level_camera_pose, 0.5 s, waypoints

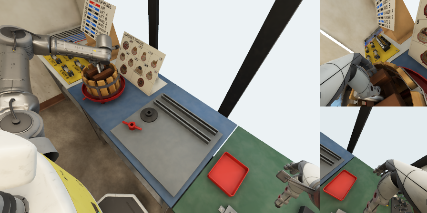R 377 477 112, 0 100 0, 71 0 70, 104, tips 9 -10 133, 25 112 135, 7 113 135, -11 113 131. L -373 608 825, -13 99 -5, 76 7 -64, 38, tips 14 -23 134, 26 -77 135, 7 -78 135, -11 -44 68. Base. Camera 782, 3 77 64, 100 -3 0
R594619278500600500571500570104t500500500i500500500m500500500r500500500 L407652456487599495576507436038t500500500i500500500m500500500r500500500 B500500500

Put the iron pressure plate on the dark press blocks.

L409630454488599496573506432038t500499500r500501504
